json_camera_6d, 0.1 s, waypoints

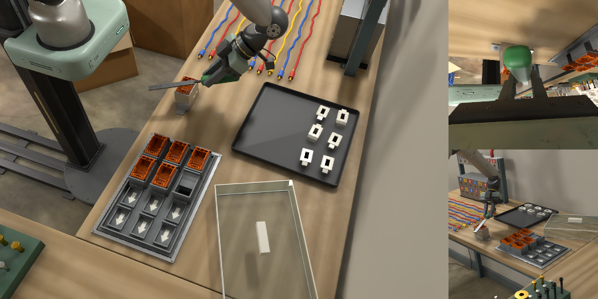R -43 -191 998, -70 49 52, 9 79 -61, 26. Base. Camera 814, 2 -57 -82
{"arm": {"position": [-0.043, -0.191, 0.998], "rotation": [0.708, 0.374, 0.599, 0.095, 0.790, -0.605], "gripper": 0.026}, "base": [0.000, 0.000, 0.000]}

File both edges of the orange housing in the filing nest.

{"arm": {"position": [-0.051, -0.183, 0.994], "rotation": [0.715, 0.468, 0.519, -0.088, 0.797, -0.598], "gripper": 0.020}, "base": [0.000, 0.000, 0.000]}
